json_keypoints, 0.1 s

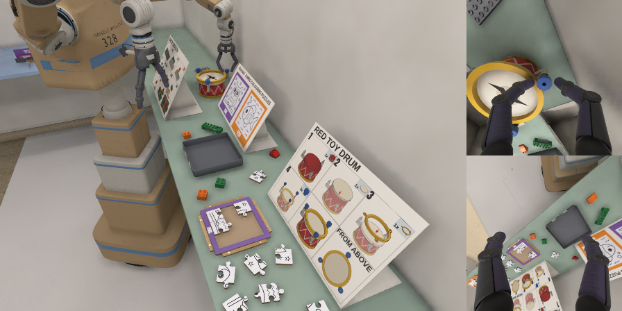R 338 -286 338, 0 0 -100, 21 98 0, 126, tips 0 -74 146, 0 74 147. L 429 447 116, 0 0 -100, 100 7 0, 33, tips 0 25 146, 0 -24 147. Base. Camera 729 -1078 765, -14 77 -63, 99 16 -2
{"right": {"points": [337.9, -285.7, 457.9, 322.9, -357.5, 338.1, 353.1, -214.6, 337.7], "thumb": [0.0, -74.4, 146.1], "index": [0.0, 73.7, 146.7]}, "left": {"points": [428.9, 446.8, 235.6, 455.1, 448.5, 115.6, 402.3, 444.7, 115.6], "thumb": [0.0, 25.2, 146.0], "index": [0.0, -24.3, 146.9]}, "base": [0.0, 0.0, 0.000]}

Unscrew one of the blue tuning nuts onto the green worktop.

{"right": {"points": [338.0, -285.7, 458.0, 322.9, -357.4, 338.1, 353.2, -214.5, 337.8], "index": [0.0, 73.6, 146.8]}, "left": {"points": [428.8, 446.5, 235.8, 449.7, 447.9, 115.7, 407.7, 444.7, 115.8], "thumb": [0.0, 20.2, 146.0], "index": [0.0, -18.3, 146.9]}}
